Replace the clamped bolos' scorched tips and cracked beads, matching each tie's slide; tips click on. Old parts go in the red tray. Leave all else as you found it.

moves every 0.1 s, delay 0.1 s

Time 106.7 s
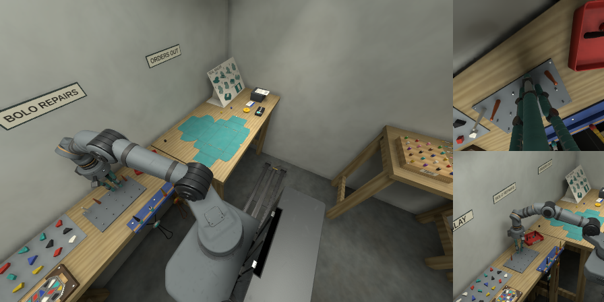C549 R355683348500600500534500594028e408590333

R500500500
hold
hold
hold
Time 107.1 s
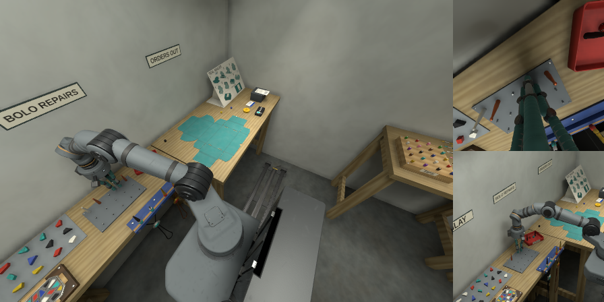C549 R355683348500600500534500594015e408589333

hold
hold
hold
hold
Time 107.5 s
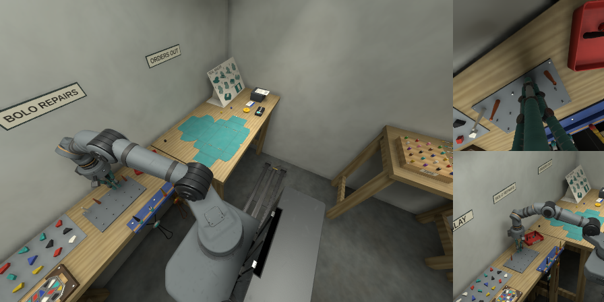C549 R355683348500600500534500594011e408589333

hold
R500489500
R503479498
R514472492
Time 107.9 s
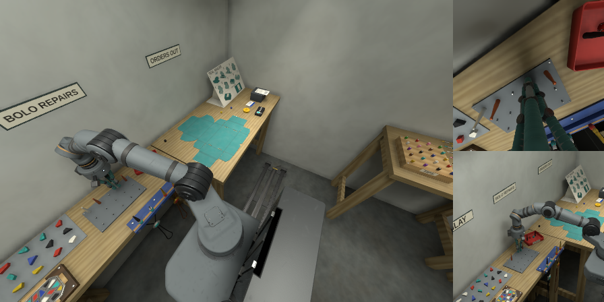C549 R355682348500600500534500594011e409589332

R529473484
R540477479
R547483475
R549487473
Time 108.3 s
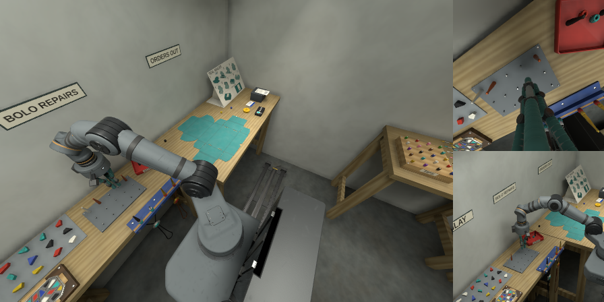C549 R365670342499600501534499594011e420575330

R549488473
R549488473
R549488473e541478489
R549487473
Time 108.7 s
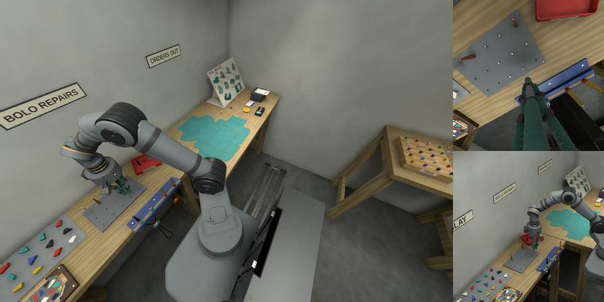C549 R386664331499600501534499594011e438561325

R548488474
R543493476
R536499480
R521508488
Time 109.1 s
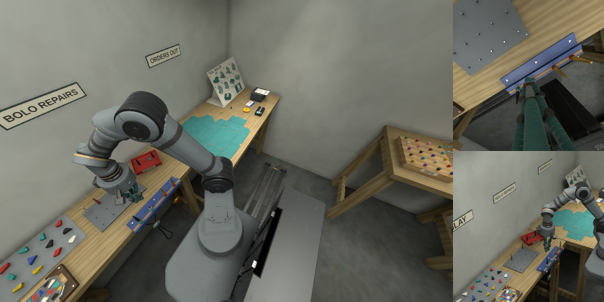C549 R406659319499600501535500594011e456552320

R508514496
R501511499
hold
R501500500
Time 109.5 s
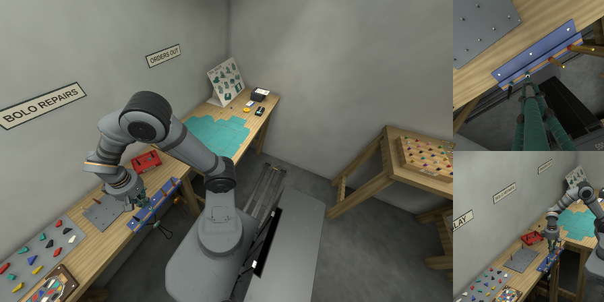C549 R412663316500600500535500594011e458552319

hold
hold
hold
hold
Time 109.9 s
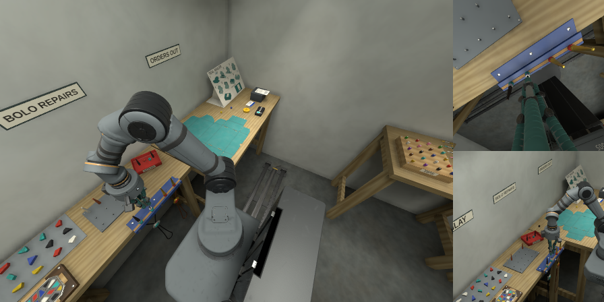C549 R412663316500600500535500594011e458552319

R500506500
R500512501
R500514501
R500513500
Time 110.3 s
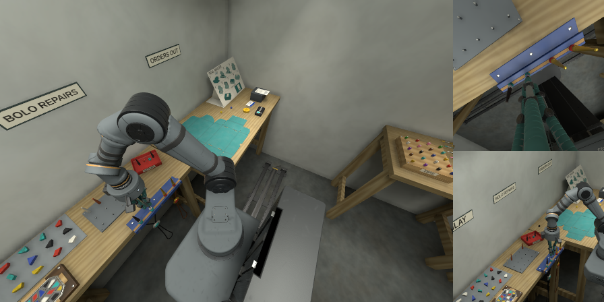C549 R412666316501600500534499594011e456553319

R500512499
R500512500
R499512500
R499512500
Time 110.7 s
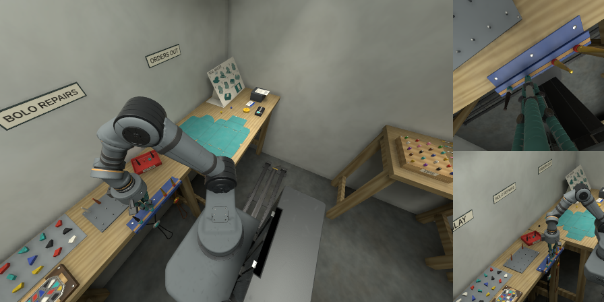C549 R412671316500600500535499594011e453555318

R499510500
hold
hold
R499503500
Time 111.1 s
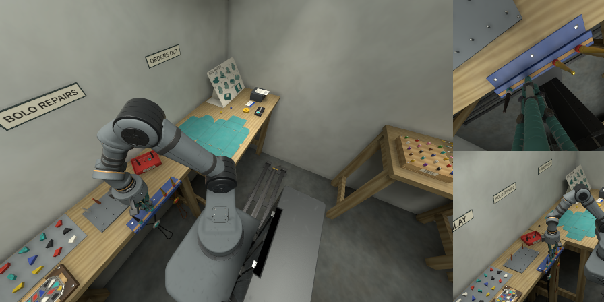C549 R412672317500600500535500594011e452555319

R499499500
R499498500
hold
hold
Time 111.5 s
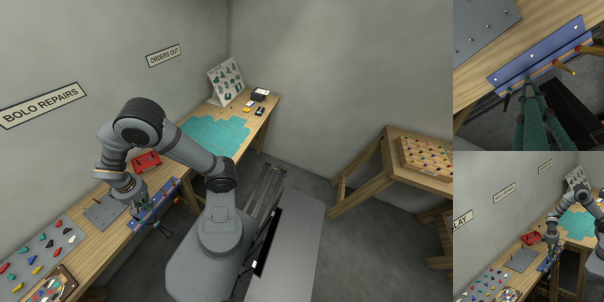C549 R413672316501600500535500594011e453555318

R499498500500500501517
hold
hold
R500499500
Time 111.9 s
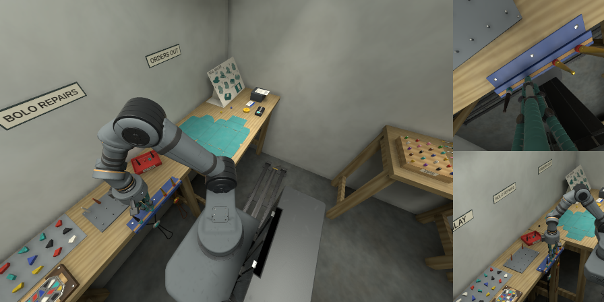C549 R412672316500600500535500594014e453555318

hold
hold
R501495500
R500486500
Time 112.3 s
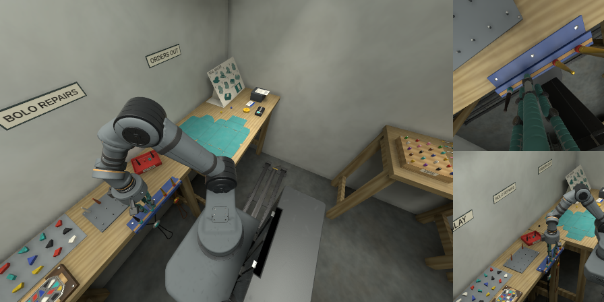C549 R412672316500600500535500594028e454555318

R500476500
R500468500
R498469497
R495476492
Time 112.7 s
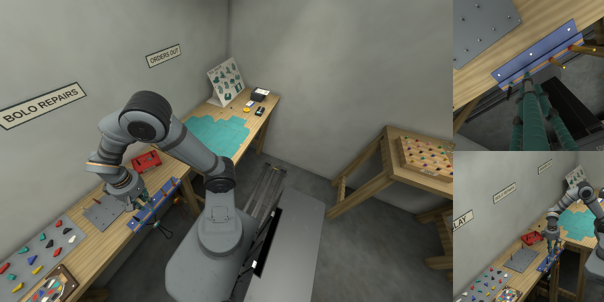C549 R412662316499600500535500594028e459551319

R489487483
R482496471
R481506470
R487515480
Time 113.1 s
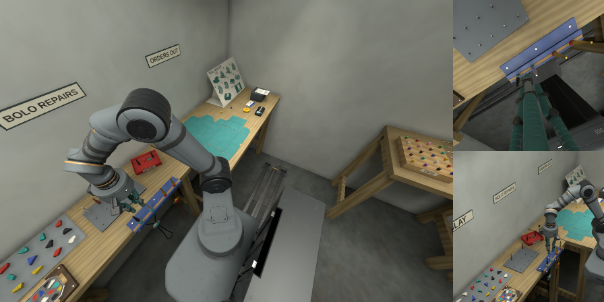C549 R407655309500600500535500594028e457549316

R494524491e486514493
R499532497
R500532500
R500525500
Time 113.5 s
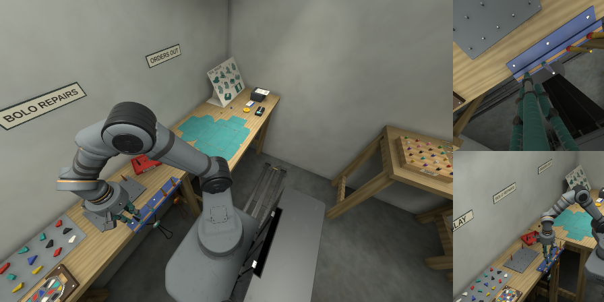C549 R404665303500600501535499594028e449555312

R500515500
R501506500
hold
hold
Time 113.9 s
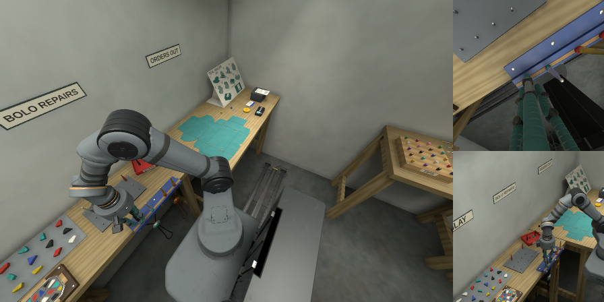C549 R404672303500600500535500594028e447558311

hold
hold
R500500499
R501500498500500500472
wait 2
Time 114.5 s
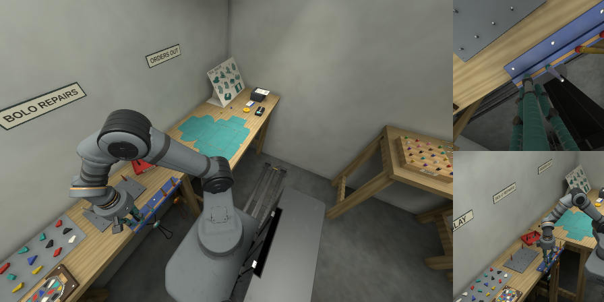C549 R404672302500600500535500594027e447558311

hold
hold
hold
hold
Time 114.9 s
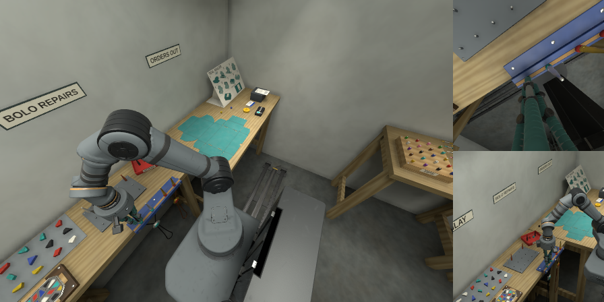C549 R404672302500600500535500594011e447558311

hold
R500499500
R500494500
R500486500
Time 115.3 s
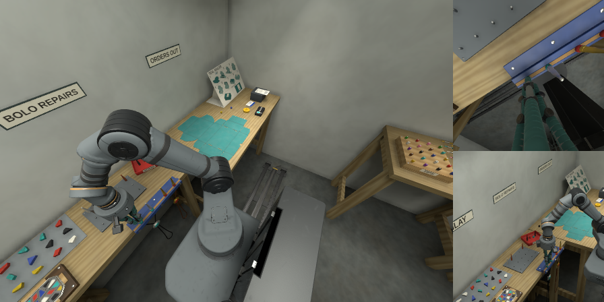C549 R404672302500600500535500594011e447558311

R499474503
R499468509
R497475525
R494484540
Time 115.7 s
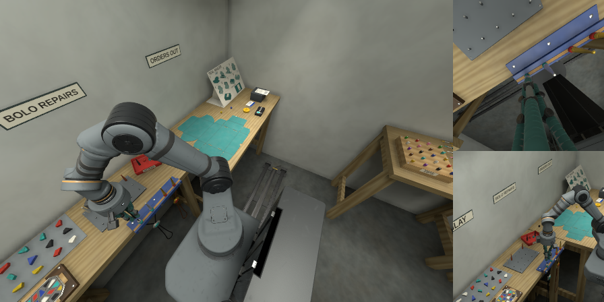C549 R404663304499600500535500594011e451554313

R492493551500500499500
R492501554
R492504555
R492505555
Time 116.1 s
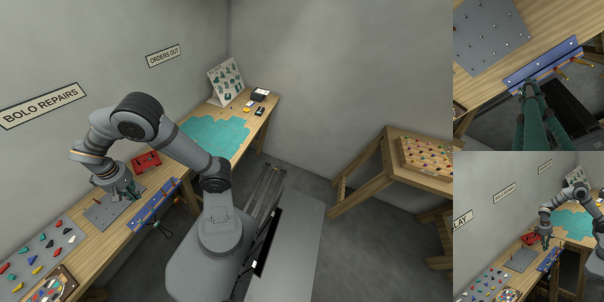C549 R401659325500600499534501594011e451554323

R492505555
R492505554
R492505554
R491505555
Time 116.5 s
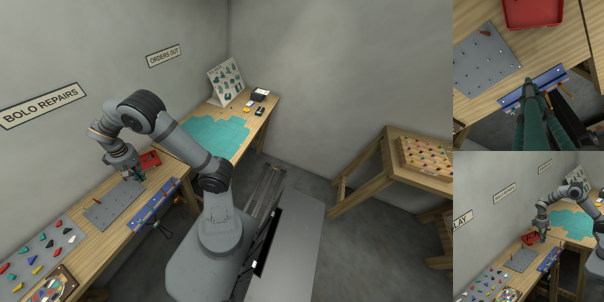C549 R398661349500600499534500594011e447558334

R491505555
R491505554e489522528
R492506553
R493507550
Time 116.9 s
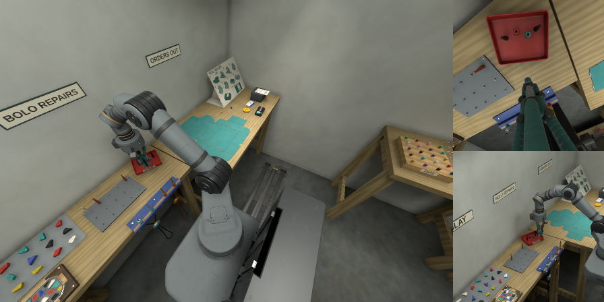C549 R394664373501600499534500594011e441567347

R493510537
R495513521
R498508508
hold
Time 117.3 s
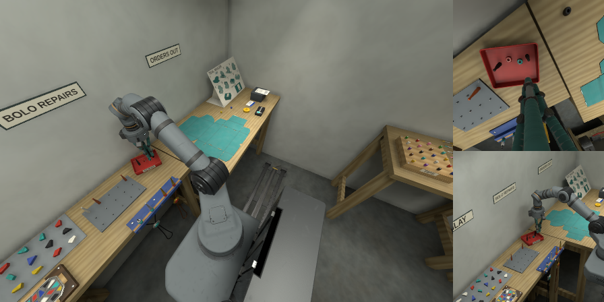C549 R392668389500600499534500594010e437576356

hold
hold
hold
R499509501
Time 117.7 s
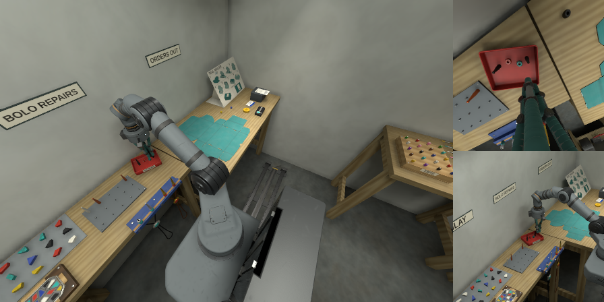C549 R392668390500600500534500594010e437576356

R499519502
R498528502
R499532501
R500527500
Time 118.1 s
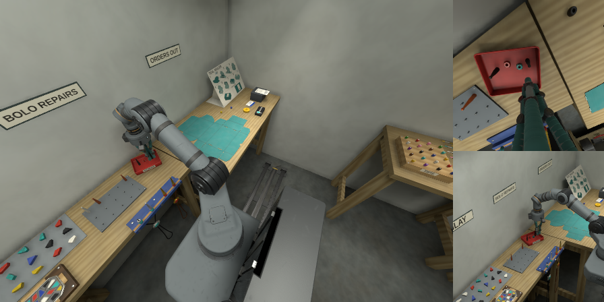C549 R391676391500600500534500594010e435580358

R500517500
R500508500
hold
hold
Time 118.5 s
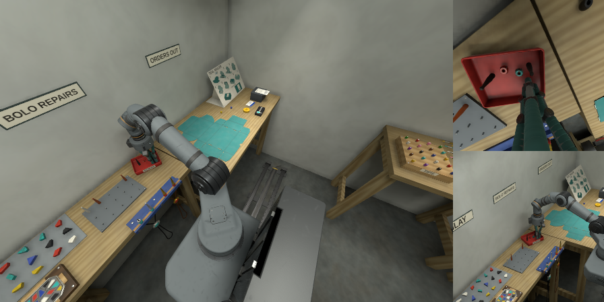C549 R391684391500600500535500594010e434584359

R500501499500500500510
R500501499500500500509
hold
hold
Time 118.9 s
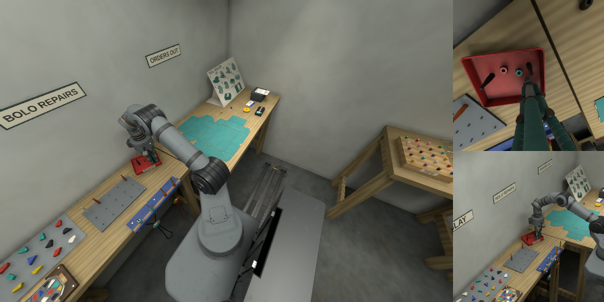C549 R391684391500600500535500594016e434584359

R500494500
R500483500
R500472500
R500464500
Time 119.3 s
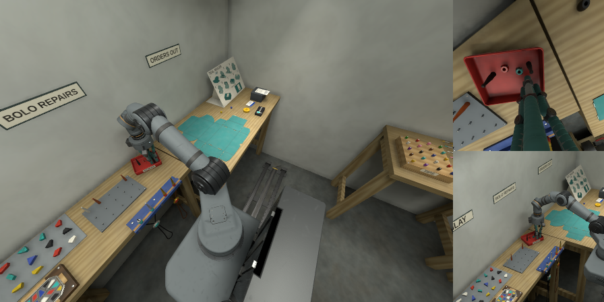C549 R391681391500600500535500594020e435582358

R496465494
R488472484
R479483472500500499508e489495483
R472492462e484499479
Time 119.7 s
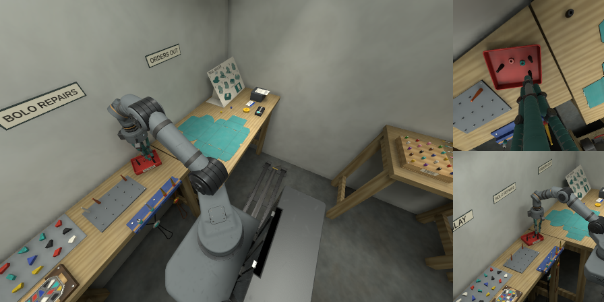C549 R388667387499600500535500594020e435574354

R469497457e480501477
R468499457
R468500456
R468500456
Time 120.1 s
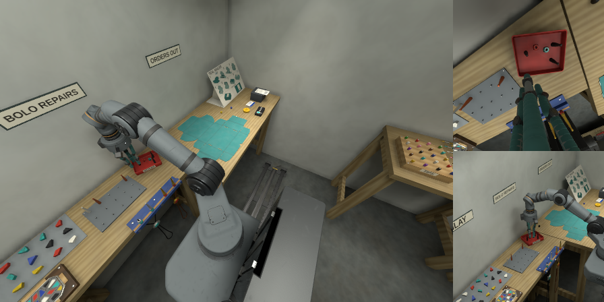C549 R376664370500600501535499594028e427575345

R468500456
R467500456
R467500457
R468500457
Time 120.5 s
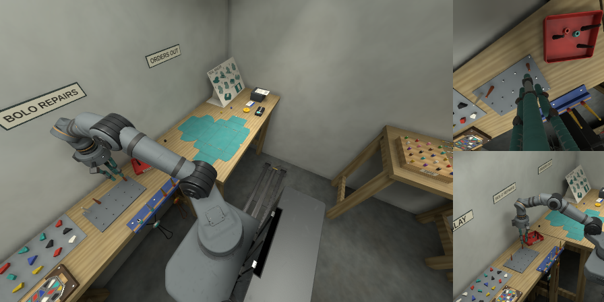C549 R361664350501600500535499594028e416577333

R468500457
R468500457
R468500457
R469501458
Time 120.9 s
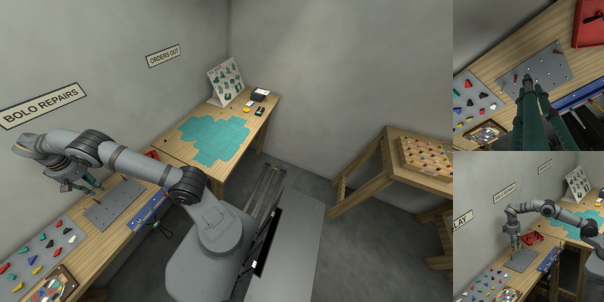C549 R347664331501600500535499594028e404582321

R474505466
R483510479
R492510491
R497504498
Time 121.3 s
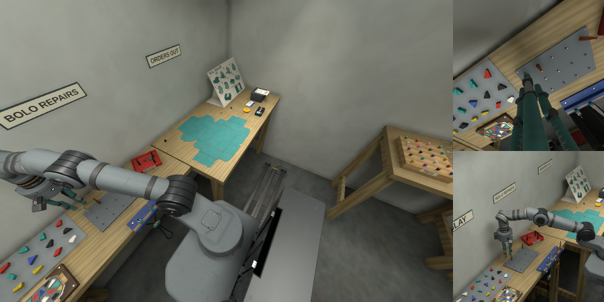C549 R337667317501600500534499594028e395590310

hold
hold
hold
hold
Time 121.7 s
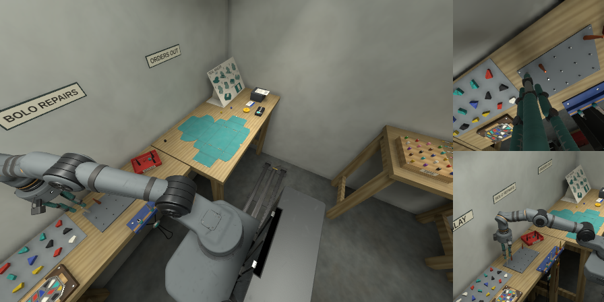C549 R336668316500600501534499594028e394591309

R501509500e502507503
R501518499
R500527500
R499530500
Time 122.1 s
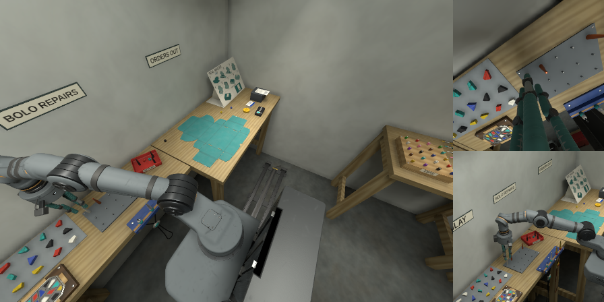C549 R336672316501600501534499594028e394593310

R500526500
R500518500
R500509501
hold
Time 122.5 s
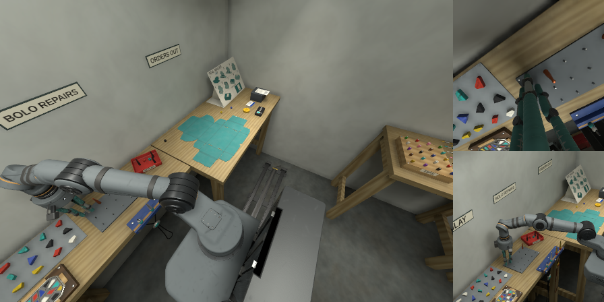C549 R336682316501600500535499594028e394599310

hold
R500499499500500500472
hold
hold
hold
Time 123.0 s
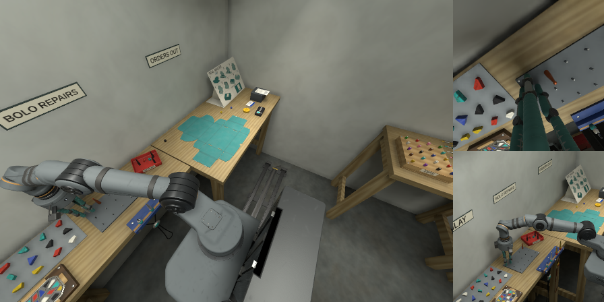C549 R336683316500600500534499594028e394599310

hold
hold
hold
hold
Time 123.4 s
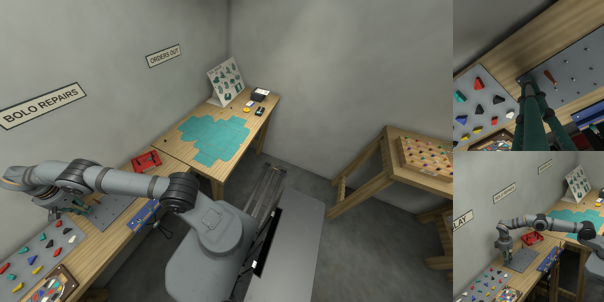C549 R336683316500600500535499594012e394599310

hold
hold
hold
hold
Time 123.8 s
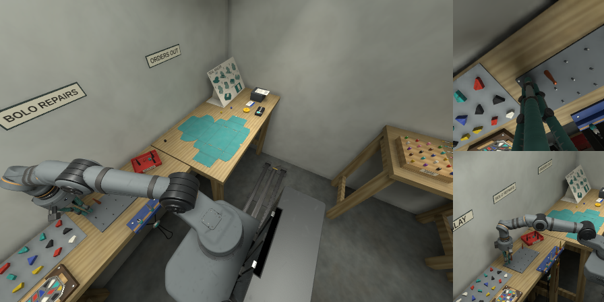C549 R336683316500600500534499594011e394599310

R500491500
R502481500
R512474498
R526474495
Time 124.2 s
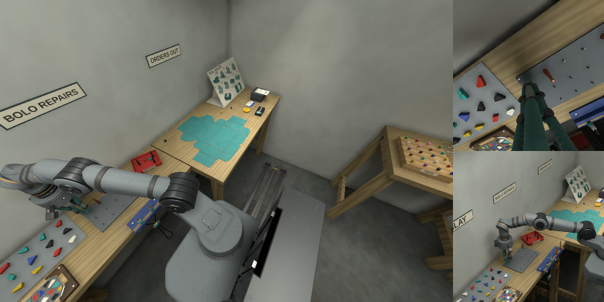C549 R336679316500600500534500594011e394596310

R539478494
R547484492
R550488490
R551489490499500499500e543474504
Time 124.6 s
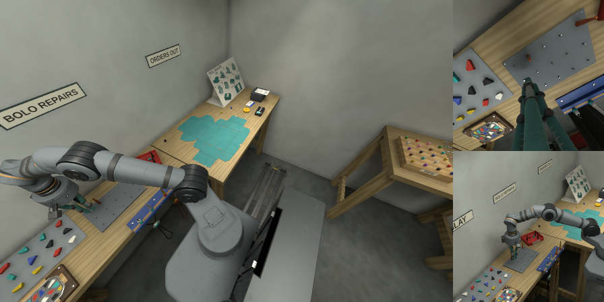C549 R351670313499600501535499594011e409581312

R551489490
R551489490
R550489491
R550490491
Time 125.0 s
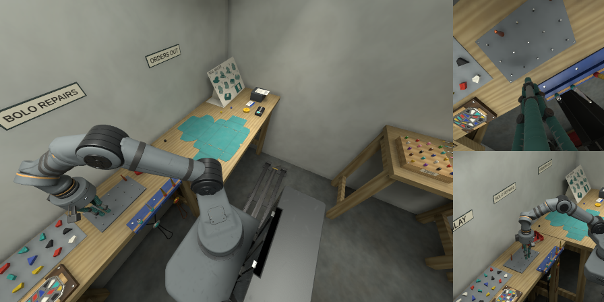C549 R373665308499600501535500594011e429569313

R550489490
R549490490
R542495492
R533502494
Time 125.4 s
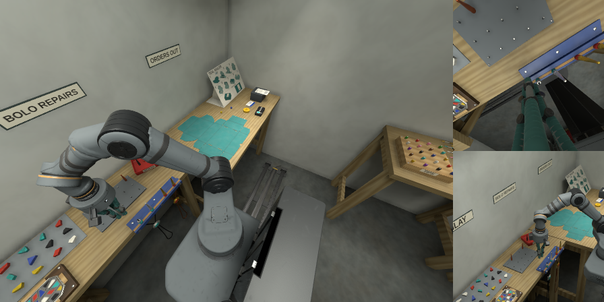C549 R395660304499600501535500594011e447558313

R518509497
R506513499
R501510499
R500504500
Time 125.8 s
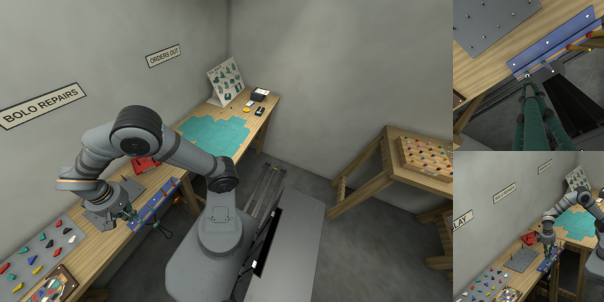C549 R404663302500600500535500594011e453556312

hold
hold
hold
hold
